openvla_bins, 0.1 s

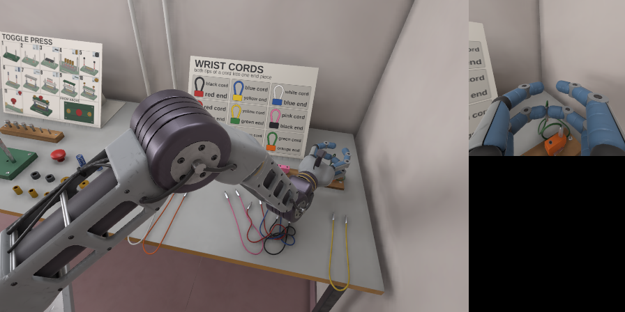R 296 -10 787, 68 -49 55, 74 47 -49, 18, tips 18 -11 141, 18 22 145, -18 8 131, -18 -9 131. Camera 622, 3 -74 -67

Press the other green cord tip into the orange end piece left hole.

127 130 128 128 127 129 35 128 128 128 128 128 128 128 128 128 128 128 128
